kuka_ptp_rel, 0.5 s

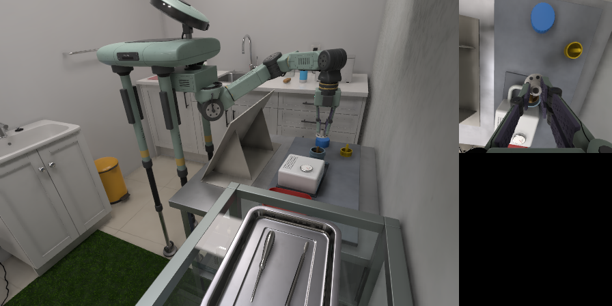R joints -44 116 83 88 64 97 -146, 744 -43 161, 0 0 -100, 99 15 0, 17. Torso joints 617. Base. Camera 816 -965 544, -41 78 -48, 90 43 -6

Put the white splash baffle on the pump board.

PTP_REL {A1 -4.90, A2 -7.01, A3 4.31, A4 6.26, A5 6.85, A6 -5.93, A7 1.23}
GRIP(0.2)
